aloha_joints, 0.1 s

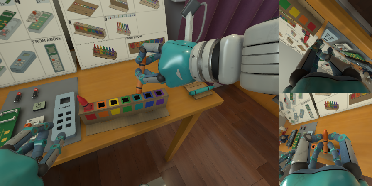R joints 28 50 -70 138 -16 -65 -124, 374 -120 146, 78 40 -47, -29 -44 -85, 19, tips 0 -17 123, 16 0 122, 0 16 124, -16 0 123. L joints 15 36 -79 132 -33 -81 74, 303 107 73, 81 -20 -56, -54 13 -83, 0, tips 0 -22 111, 18 0 130, 0 -25 130, -17 0 131. Torso joints 501. Base. Head -20 47. Camera 151 -27 314, 64 -23 -73, -34 -94 0
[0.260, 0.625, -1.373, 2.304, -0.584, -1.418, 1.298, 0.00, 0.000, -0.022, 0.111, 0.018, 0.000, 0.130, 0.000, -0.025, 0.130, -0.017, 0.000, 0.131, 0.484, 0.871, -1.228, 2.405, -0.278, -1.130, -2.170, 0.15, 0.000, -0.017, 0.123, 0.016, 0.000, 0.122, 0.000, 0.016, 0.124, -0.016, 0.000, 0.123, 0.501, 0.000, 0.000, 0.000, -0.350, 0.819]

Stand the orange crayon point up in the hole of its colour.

[0.260, 0.625, -1.373, 2.303, -0.584, -1.417, 1.298, 0.00, 0.000, -0.024, 0.109, 0.018, 0.000, 0.131, 0.000, -0.021, 0.130, -0.017, 0.000, 0.131, 0.529, 0.810, -1.345, 2.288, -0.536, -0.910, -2.289, 0.03, 0.000, -0.009, 0.119, 0.004, 0.000, 0.117, 0.000, 0.001, 0.117, -0.003, 0.000, 0.117, 0.501, 0.000, 0.000, 0.000, -0.349, 0.819]
